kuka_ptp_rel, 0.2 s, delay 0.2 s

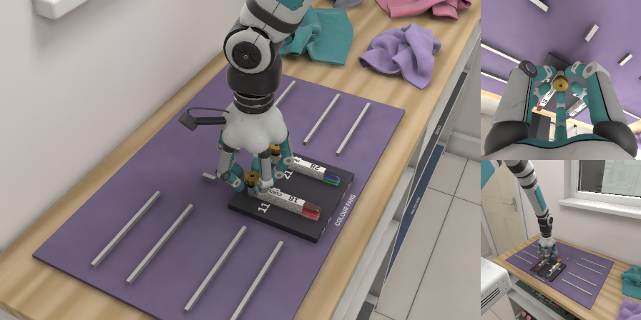R joints -5 46 107 -1 27 124, 556 47 60, 0 -1 -100, -47 -88 1, 37, tips 0 -27 146, 25 -8 146, 16 22 147, -16 21 147, -25 -9 146. Torso joints 753. Base. Camera 301 686 713, 30 -68 -67, -92 -40 1

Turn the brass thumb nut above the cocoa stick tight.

PTP_REL {A1 -0.17, A2 0.06, A3 -0.11, A4 -0.71, A5 0.04, A6 -22.10}
GRIP(36.6)
SET_thumb({thumb_x 0.0, thumb_y 1.1, thumb_z 0.1})
